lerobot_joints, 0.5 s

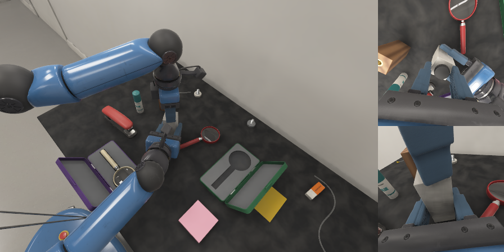R joints 1 0 95 47 -38 129, 621 -121 36, 83 44 -34, 47 -88 0, 44. L joints -32 55 48 0 -103 170, 618 -122 115, 0 0 -100, -67 -74 0, 38. Torso joints 669. Base. Camera 333 -415 619, 46 35 -82, 64 -77 3
{"right_j1.pos": 0.6, "right_j2.pos": -0.2, "right_j3.pos": 95.4, "right_j4.pos": 47.2, "right_j5.pos": -37.5, "right_j6.pos": 129.0, "right_grip.pos": 47, "left_j1.pos": -32.1, "left_j2.pos": 54.5, "left_j3.pos": 48.4, "left_j4.pos": 0.1, "left_j5.pos": -103.0, "left_j6.pos": 170.2, "left_grip.pos": 41, "t1.pos": 669.1, "forward.pos": 0.0, "left.pos": 0.0, "turn_left.pos": 0.0}

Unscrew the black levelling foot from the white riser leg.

{"right_j1.pos": 0.6, "right_j2.pos": -0.1, "right_j3.pos": 95.2, "right_j4.pos": 47.2, "right_j5.pos": -37.6, "right_j6.pos": 129.1, "right_grip.pos": 36, "left_j1.pos": -32.2, "left_j2.pos": 54.9, "left_j3.pos": 47.8, "left_j4.pos": 0.1, "left_j5.pos": -102.7, "left_j6.pos": 122.4, "left_grip.pos": 41, "t1.pos": 669.0, "forward.pos": 0.1, "left.pos": -0.2, "turn_left.pos": 0.0}
